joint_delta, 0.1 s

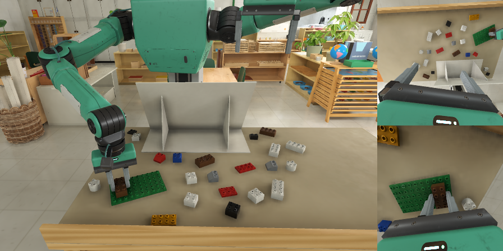R joints 75 9 -97 66 -100 76 24, 654 8 768, 0 0 -100, 59 -81 0, 30. L joints 134 67 -116 114 111 -98 45, 479 368 1138, 0 0 -100, 0 -100 0, 110. Torso joints 616. Base. Camera 1081 337 1211, -86 -23 -45, -25 97 -1

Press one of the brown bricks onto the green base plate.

R489494496484498492492486 L498498500496500500498500 T499 B500500500
